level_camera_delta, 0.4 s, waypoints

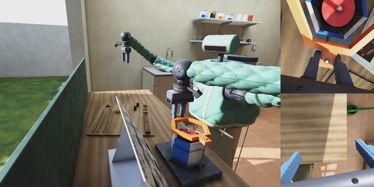R -126 169 1403, 0 100 0, -38 0 92, 110. L 179 313 620, 0 100 1, -94 0 -33, 28. Camera 1344, 1 32 95, 100 -3 0

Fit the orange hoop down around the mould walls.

R500500500500500500500 L500533499500500500472
